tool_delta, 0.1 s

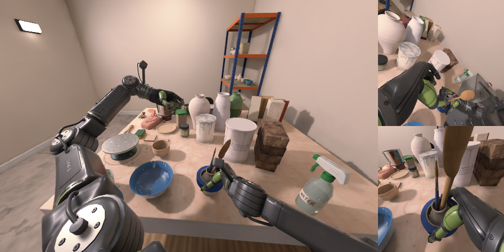R 87 425 361, -55 73 40, 54 -5 84, 96, tips 13 -18 120, 22 104 125, 3 103 128, -17 140 103, -37 122 87. L -42 176 501, 66 36 -66, -65 -18 -74, 16, tips 17 -25 106, 17 -68 107, 6 -43 74, -10 -40 66, -21 -39 59. Camera 519, 0 47 88, 100 0 0

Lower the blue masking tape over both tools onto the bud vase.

R500500500t509490496i502507497m500515496r500499501l499501499 L500500500500500500501t500500499i500500500m500500499r500500499l500500500
